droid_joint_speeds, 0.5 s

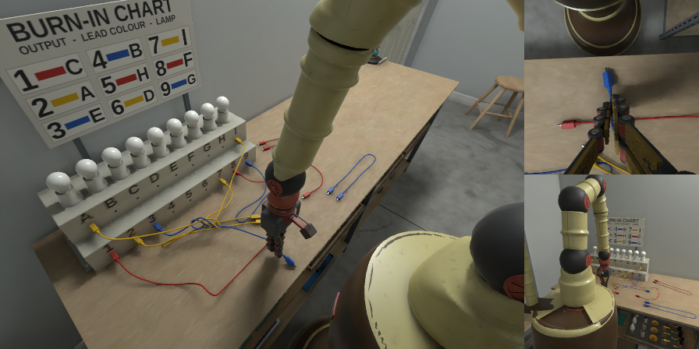R joints 12 6 50 112 -1 12 6, 384 -76 41, 0 0 -100, 30 95 0, 2. Torso joints 221. Base. Camera 279 290 688, 28 -66 -70, -91 -41 2

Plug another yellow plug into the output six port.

[-0.02, 0.07, 0.05, -0.04, 0.02, -0.08, 0.00, 0.88, 0.000, 0.000, 0.000, 0.000]
